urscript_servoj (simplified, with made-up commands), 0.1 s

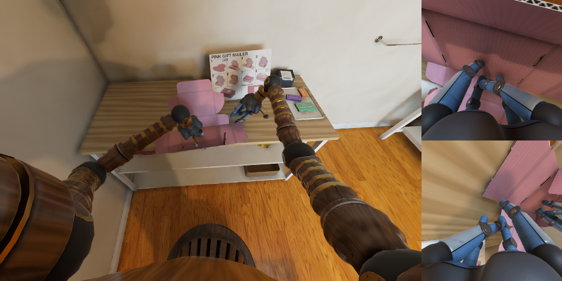R joints 6 48 -22 51 45 -94 -82, 835 -63 846, -6 48 -88, -8 87 48, 0, tips 0 29 160, 32 6 189, -1 38 191, -32 4 190. L joints 59 45 -93 110 35 -85 31, 678 183 830, 35 -9 -93, -90 26 -36, 0, tips 0 -28 160, 32 -5 189, -1 -36 190, -33 -4 189. Torso joints 374. Base. Head 8 55. Camera 106 10 1607, 57 8 -82, 14 -99 0
right: servoj([0.1094, 0.8451, -0.3844, 0.8948, 0.7885, -1.6471, -1.4278])
right: rq_move(255)
right: set_thumb([0.000, 0.029, 0.160])
right: set_index([0.032, 0.006, 0.189])
right: set_middle([-0.001, 0.038, 0.191])
right: set_ring([-0.032, 0.004, 0.190])
left: servoj([1.0278, 0.7865, -1.6169, 1.9265, 0.6087, -1.4774, 0.5356])
left: rq_move(255)
left: set_thumb([0.000, -0.028, 0.160])
left: set_index([0.032, -0.005, 0.189])
left: set_middle([-0.001, -0.036, 0.190])
left: set_ring([-0.033, -0.004, 0.189])
set_torso([0.374])
set_base([0.000, 0.000, 0.0000])
set_head([0.1398, 0.9585])

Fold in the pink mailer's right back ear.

right: servoj([0.0797, 0.8875, -0.3791, 0.8170, 0.7453, -1.5644, -1.3528])
right: set_thumb([0.000, 0.030, 0.158])
right: set_index([0.033, 0.006, 0.189])
right: set_middle([-0.001, 0.033, 0.190])
right: set_ring([-0.031, 0.004, 0.189])
left: servoj([1.0234, 0.7797, -1.6186, 1.9042, 0.6211, -1.4690, 0.5295])
left: set_thumb([0.000, -0.029, 0.158])
left: set_index([0.031, -0.002, 0.189])
left: set_middle([-0.001, -0.034, 0.190])
left: set_ring([-0.026, 0.009, 0.187])
set_torso([0.373])
set_base([0.000, 0.000, -0.0003])
set_head([0.1426, 0.9585])
